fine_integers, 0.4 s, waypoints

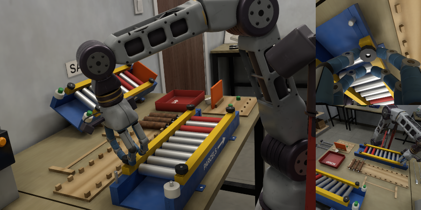R 622 311 93, -9 -21 -97, 92 -40 0, 24, tips 18 -20 146, 18 20 147, -18 11 144, -18 -12 144. Camera 205 887 434, 48 -83 -30, -88 -47 -10
62237,31135,9344,25080,16453,-2950,2378,1831,-1981,14648,1842,1997,14661,-1842,1132,14383,-1842,-1188,14391

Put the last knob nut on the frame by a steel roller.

61348,32239,9342,30813,3106,-3644,756,1831,-682,14124,1742,319,14056,-1842,233,14014,-1842,-289,14022
